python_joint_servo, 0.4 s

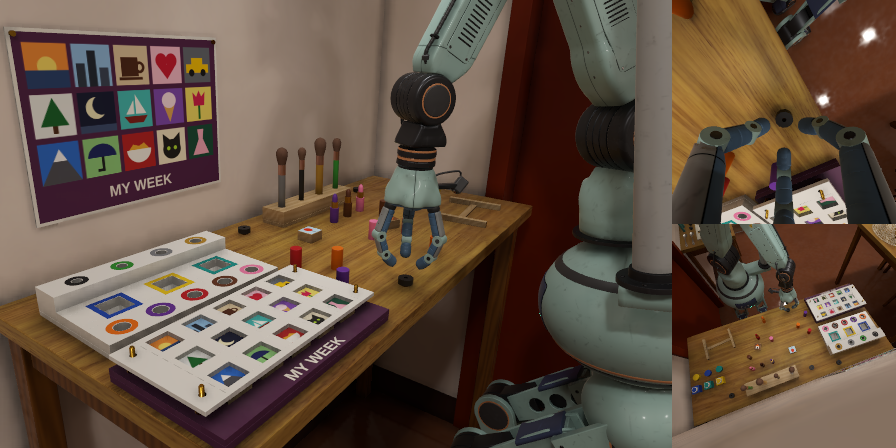R joints -44 12 133 -15 27 -60, 223 244 53, 1 2 -100, -46 89 1, 38, tips 0 -27 147, 24 14 146, -23 13 146. Torso joints 192. Base. Camera -97 951 370, 51 -79 -33, -83 -55 4
arm.servo_j([-0.772, 0.213, 2.327, -0.267, 0.467, -1.049])
arm.gripper.move(0.038)
arm.move_thumb(0.000, -0.027, 0.147)
arm.move_index(0.024, 0.014, 0.146)
arm.move_middle(-0.023, 0.013, 0.146)
torso.move(0.192)
base.move(0.000, 0.000, 0.000)

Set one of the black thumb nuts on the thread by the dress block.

arm.servo_j([-0.770, 0.234, 2.330, -0.282, 0.447, -1.035])
arm.move_thumb(0.000, -0.027, 0.146)
arm.move_index(0.024, 0.014, 0.147)
arm.move_middle(-0.024, 0.014, 0.146)
